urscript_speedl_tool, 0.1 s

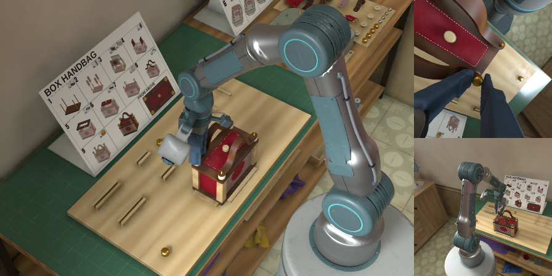R -31 1239 978, -4 99 -16, -29 -16 -94, 21. Camera 1404, 0 76 65, 100 0 0

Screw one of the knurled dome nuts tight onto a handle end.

speedl(in_tool([-0.021, 0.002, 0.001, 0.04, -0.33, 2.01]), a=5)
rq_move(254)
